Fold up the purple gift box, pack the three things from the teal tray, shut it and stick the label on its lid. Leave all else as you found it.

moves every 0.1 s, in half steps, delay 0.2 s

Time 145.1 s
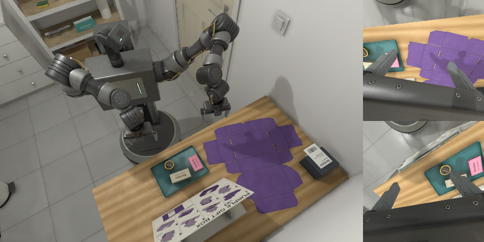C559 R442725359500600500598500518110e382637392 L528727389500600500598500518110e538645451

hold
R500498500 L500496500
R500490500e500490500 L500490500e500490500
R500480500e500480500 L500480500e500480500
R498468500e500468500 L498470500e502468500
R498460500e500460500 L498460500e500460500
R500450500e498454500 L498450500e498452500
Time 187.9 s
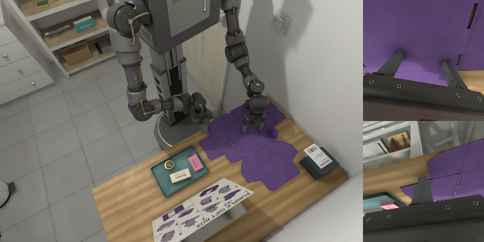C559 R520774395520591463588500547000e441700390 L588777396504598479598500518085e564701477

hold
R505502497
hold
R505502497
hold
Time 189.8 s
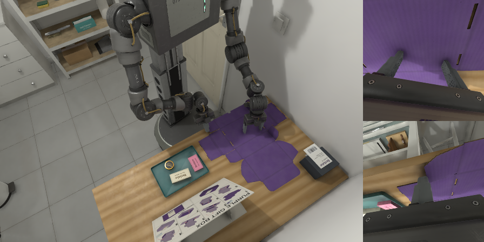C559 R522773396519591463588501548000e443700390 L588777396504598479598500518084e564701477

R581456538505500488500
R596476547510500481500
R600510550516500472500
R591540544519500467500
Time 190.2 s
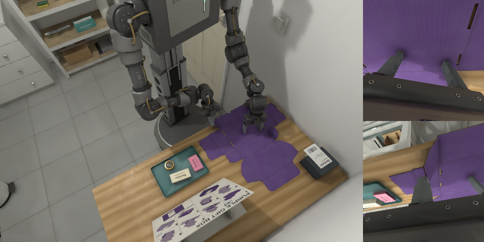C559 R531761401521591464588499548000e450699390 L588777396504598479598500518084e564701477

R569568533519500467500e500518553
R546580520516500472500
R525566510510500483500
R509534502504500493519
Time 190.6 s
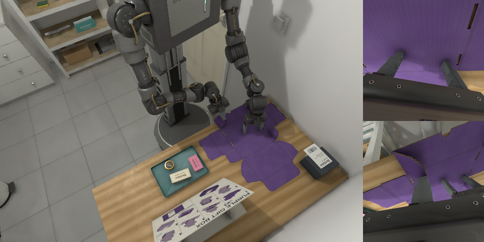C559 R548765410539588473585476546000e455703400 L588777396504598479598500518084e564701477

R492476494495500512500
R473430484485498530538
R454410470479498540500
R436422466477500540500
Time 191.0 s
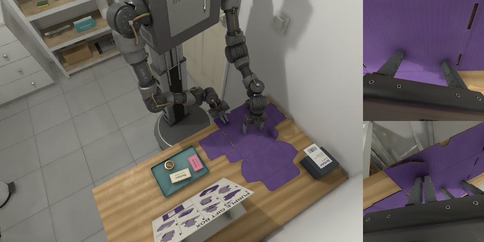C559 R550772411544586475584470545015e455704404 L588777396504598479598500518084e564701477

R438456488475502523500
R449486520472502505500
R456508541469502491500
R464514537471502489496
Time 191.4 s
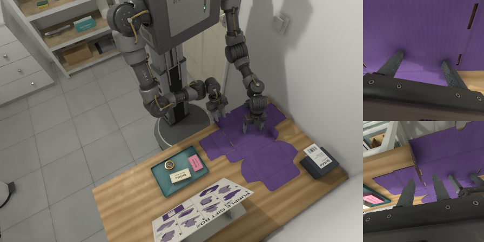C559 R540757407525589463588496548038e460699392 L588777396504598479598500518084e564701477

R485532508480500493500
R509550479491500498471
R520548471
R516532482
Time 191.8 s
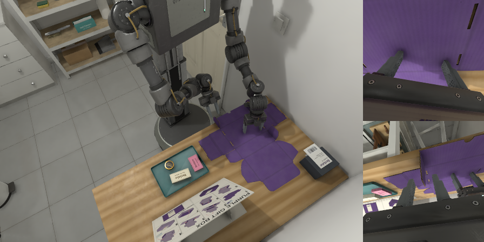C559 R534760414530579447588499548035e477690385 L588777396504598479598500518084e564701477

R511514493500500500500
hold
hold
hold
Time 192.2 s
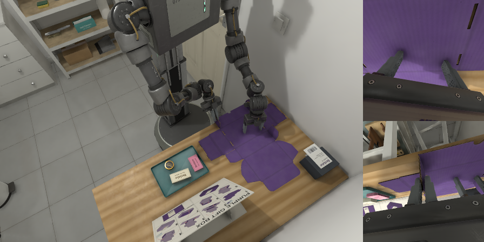C559 R536766410529579446588500548008e474693388 L588777396504598479598500518084e564701477

R503502497500500500497
hold
hold
R501500498
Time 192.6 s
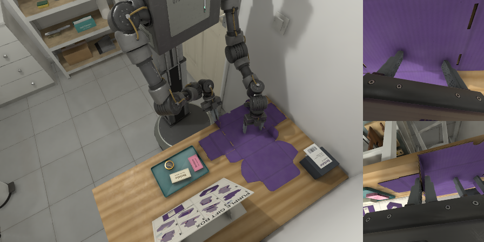C559 R536767410530579446588500548008e474693388 L588777396504598479598500518084e564701477

R503500495502500501500
R510490491507500504497
R517482484512502507500
R526476469518502508500
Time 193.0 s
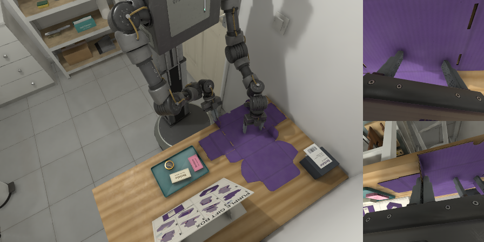C559 R537766410529579447588500548003e474693388 L588777396504598479598500518084e564701477

R531474458521502509506
R537478448523500509500
R539486441523502509500
R540502437525502509506
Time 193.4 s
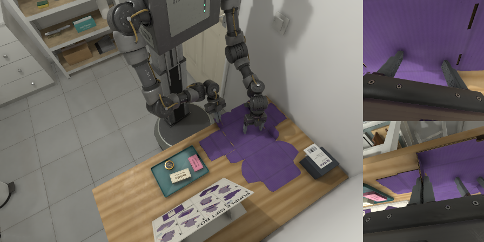C559 R539763405522588458588501548003e464697390 L588777395504598479598500519084e564701477

R539516439525502510500
R534528445525500510500
R530534452523500509500
R522534464514502507500
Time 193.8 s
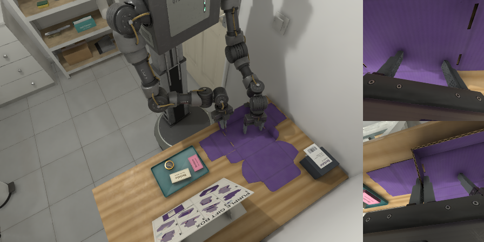C559 R545763394514595473588501547004e460703403 L588777395504598478598500519084e564701477

R517528475507502502512
R511518485e514494490
R506508492
hold
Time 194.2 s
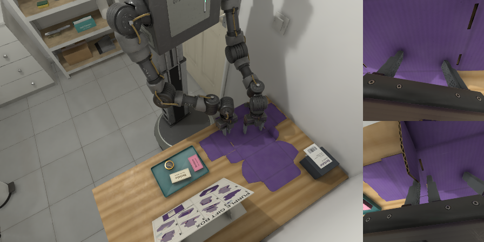C559 R549769388510598482588500547016e468702409 L588777395504598478598500519084e564701477

R502498500
R502476493
R503454485
R502438481
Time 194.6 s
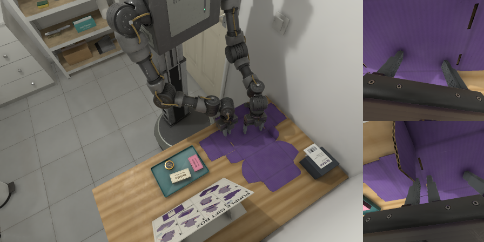C559 R549769388510598482588500547016e468702408 L588777395504598478598500519084e564701477

R500438475498500500497
R496456448488500495500
R492482416477500489497
R486508397472500486497
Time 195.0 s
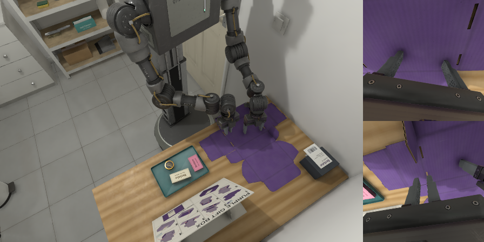C559 R549757384511598481588500547014e467702408 L588777395504598478598500519084e564701477

R485522395474500486500
R483546403484500492497
R485564413493500496500
R493580419498500499497
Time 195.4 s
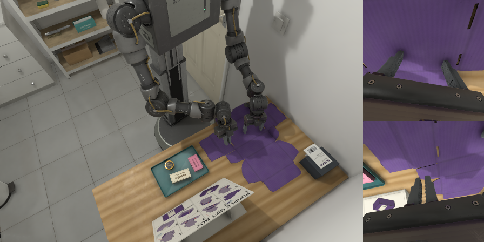C559 R546759366519592465588500547003e460700396 L588777395504598479598500519084e564701477

R499580428
R504558456
R504526481
hold
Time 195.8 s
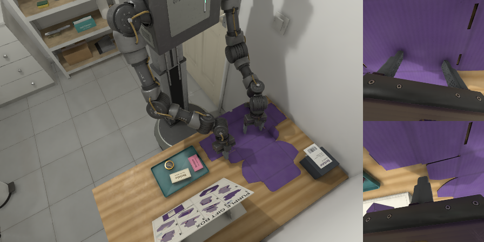C559 R545773351519591463588500547000e462698391 L588777395504598478598500519084e564701477

hold
hold
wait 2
R502504500
hold
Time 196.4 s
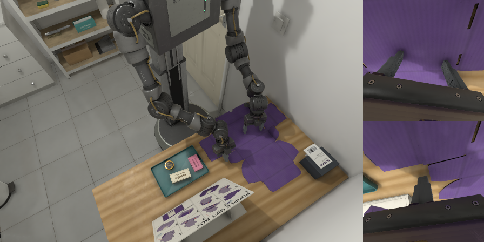C559 R545774350520591463588500547000e464697391 L588777395504598478598500519084e564701477

hold
hold
R505512495
R511520493500498500500
R516518496
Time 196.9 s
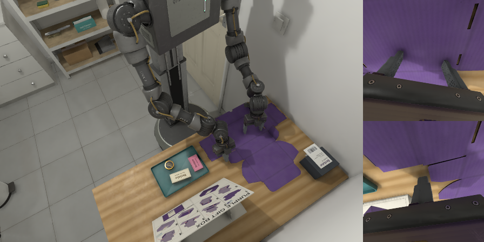C559 R545774350520591463588500547000e465697391 L588777395504598478598500519084e564701477

R519508504
R514502505
R509500504
R509490504
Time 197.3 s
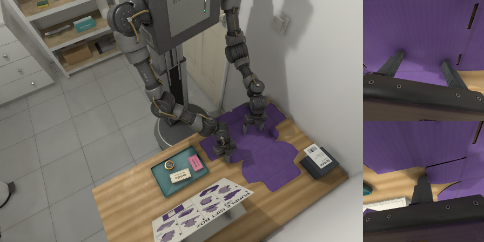C559 R547777350520591463588500548000e468696391 L588777395504598478598500519084e564701477

R512474505
R518456508e487500491
R528448512
R542444521
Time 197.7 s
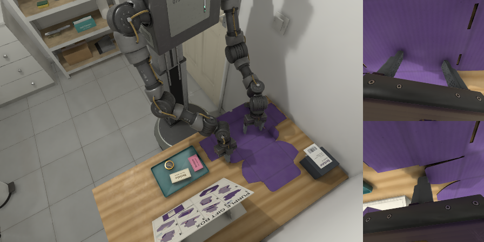C559 R547775350519591463588501548000e468696391 L588777395504598479598500519084e564701477

R558446529501498496500
R580456543505498488500
R596476551512498481500
R598506551516500473500
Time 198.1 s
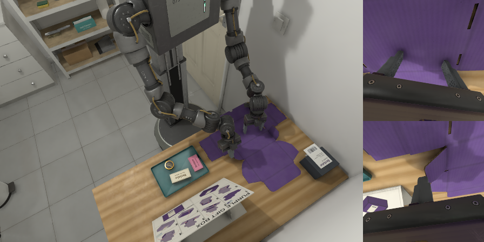C559 R552764353519591463588501548000e469696390 L588777395504598478598500519084e564701477

R591532546519500467500
R570560537518500465500
R547572526515500470500
R524562515510500481500
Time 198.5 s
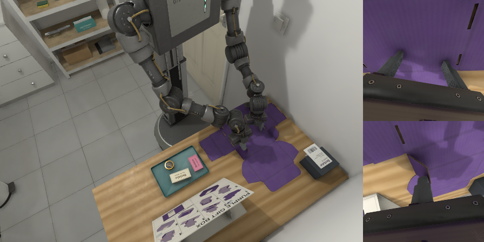C559 R570763362534590471586483548000e479694396 L588777395504598478598500519084e564701477

R507534504502500493519
R489478490493500514500
R473430480485500530538e476504479
R451408468479500540500e467504465
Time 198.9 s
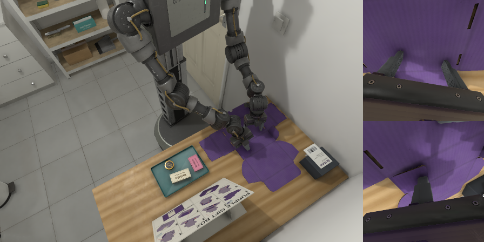C559 R576774366546586477583468546000e485693400 L588777395504598478598500519084e564701477

R435422462479500540500e467500458
R444456462491500533500
R465490467504500524496
R492532473
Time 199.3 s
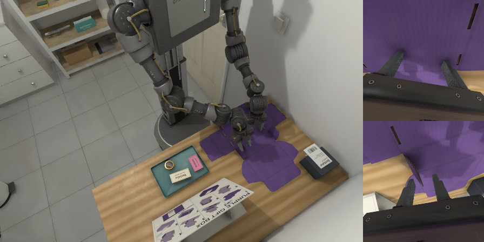C559 R568760362527590467587491548038e479694395 L588777395504598478598500519084e564701477

R509558477506500507474
R517556484
R516534490
R510516498
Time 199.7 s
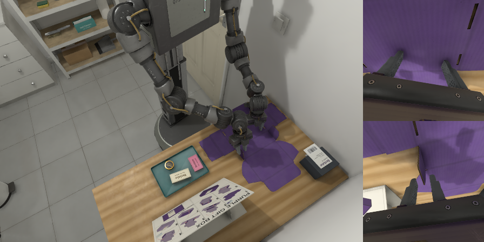C559 R564763357518593469588500548021e483691393 L588777395504598478598500519084e564701477

hold
hold
hold
R501502498500500500497
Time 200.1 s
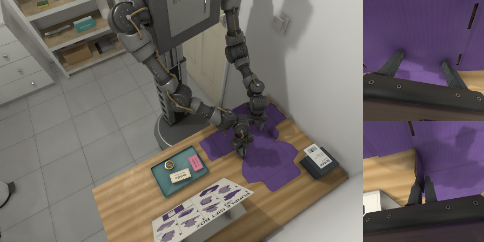C559 R567767356517594469588500548008e488688394 L588777395504598478598500519084e564701477

hold
hold
R501502498
R499496504
R495486514502500501497
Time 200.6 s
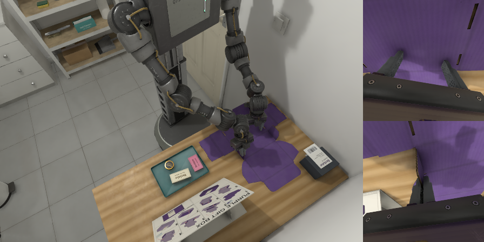C559 R566767356517594469588500548003e488688394 L588777395504598478598500519084e564701477

R488478526505500503500
R483474539507500502500
R477474551507500504505
R473482560509498504500
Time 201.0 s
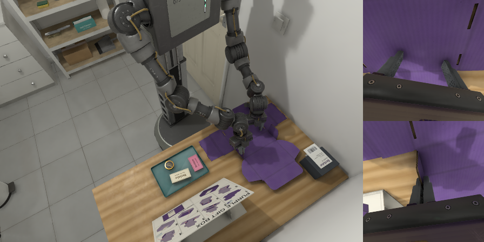C559 R564765358516594470588500548003e485690394 L588777395504598479598500518084e564701477

R473494566512496505500
R471510567512496505500
R472524564512498505500
R475536559512498505500
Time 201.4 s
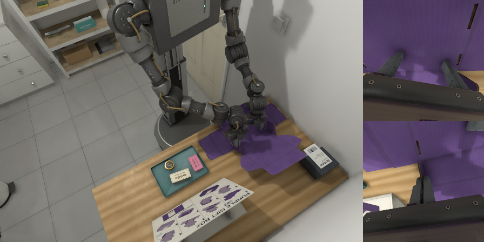C559 R559762368514595473588500547003e477695398 L587777395504598479599500517085e564701477

R480546552
R482554543
R487548532 L501502504
R494532518504496501500 L499468504
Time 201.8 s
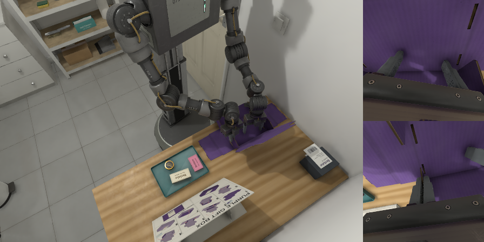C559 R554767378512597477588500547003e473699403 L587777395504598479599500517085e564701477

L494426510501512498495
L486390520499536494500
L483386541497560488500
L489402558496572482500
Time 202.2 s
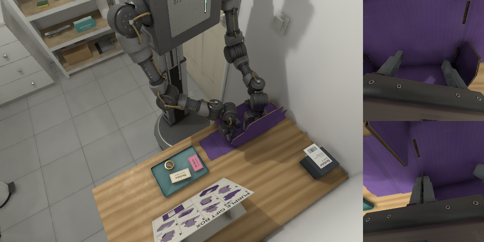C559 R553772381512597478588500548003e472700405 L587768396504598479599499513085e562702479

L504432575494576477500
L517466590493576471500
L526488601491580469500
L529498604490582467500
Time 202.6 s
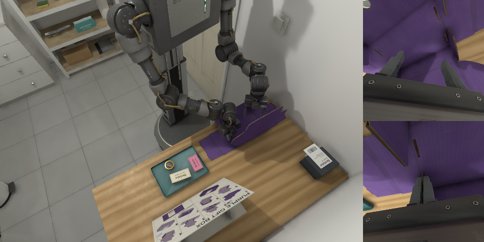C559 R553772381512597479588500548003e472700405 L585751407505596474594487468080e552705486

L527512594491574471500
L521534581492564477500e528504602
L516540558494546485500
L509528531
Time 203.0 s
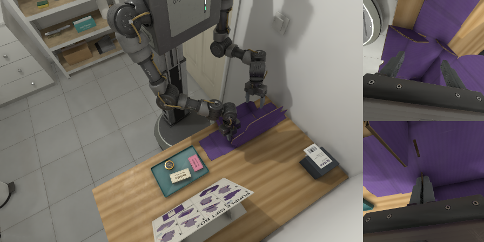C559 R553772381512597479588500548003e472700405 L590751426508593464563467429080e546708499

hold
L500500498500500500500
L498500499
hold
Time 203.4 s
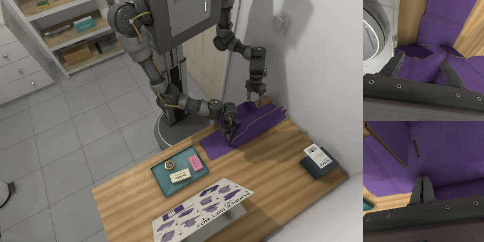C559 R553772381512597479588500548003e472700405 L592756431507592461549463421080e552707512

hold
R500504500502500500490 L510504489502500501503
R498506500 L519508477505500503504
R498512500 L526504463507502504500
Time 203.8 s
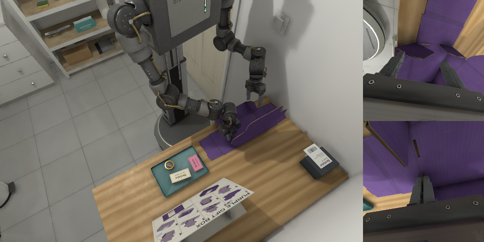C559 R553772381512597479588500548003e472700405 L592756431507592461549463421080e552707512

R498518500 L527498457512502505503
R500518502 L529498448514502507500
L530504446517502510500e526484395
R502512500 L528514446522502513500e527478397
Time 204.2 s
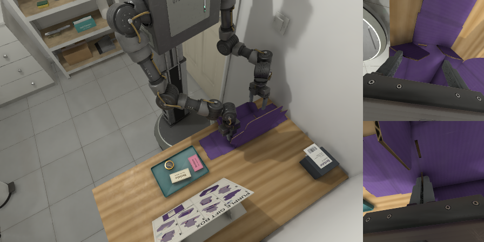C559 R553772381513597478588499548003e472700405 L596756425504594467550469419087e556707502

R502510500502498501500 L524522447524504515485e538472411
L519532458528504516500
L516540473528504516474
L510536491521502511500
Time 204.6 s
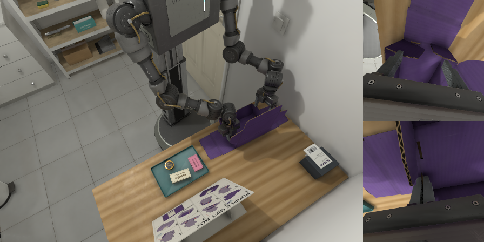C559 R552773381512597478588500548003e472699405 L601757415494598481549487414079e562702480

L505530503
L493526506
R502510500502498501532 L489528505
hold
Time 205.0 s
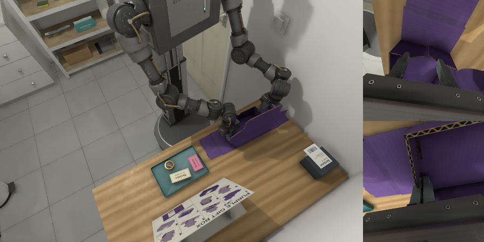C559 R552773381512597478588500548003e472700405 L603760412488599494549501413058e571697472

hold
hold
R502500500
hold
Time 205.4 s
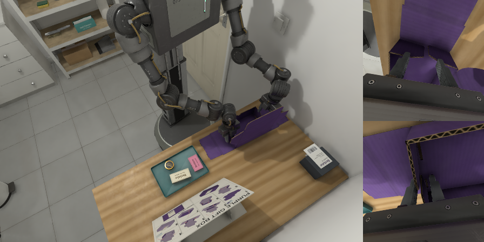C559 R553774381512597479588500548033e473700405 L602760411488599493549500413058e572697472

R499496504
R483474531
R475452557
R509456572
